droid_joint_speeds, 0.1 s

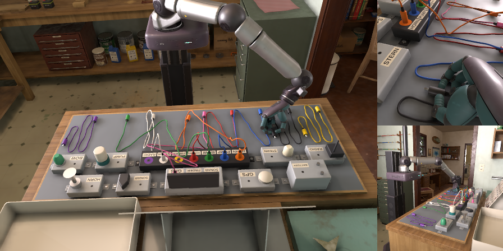R joints -47 88 24 42 113 -83 5, 535 406 911, 54 2 -84, -5 -100 -6, 2, tips 17 34 106, 19 58 108, 6 44 64, -10 41 58, -22 41 52. Torso joints 864. Base. Camera 1314 123 1708, -73 -4 -68, 0 100 -6

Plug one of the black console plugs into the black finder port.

[0.00, -0.05, 0.01, 0.04, 0.00, -0.02, 0.00, 1.00, 0.000, 0.000, 0.000, 0.000, 0.000, 0.000, 0.000, 0.000, 0.000, 0.000, 0.000, 0.000, 0.000, 0.000, 0.000, 0.000, 0.000, 0.000, 0.00]
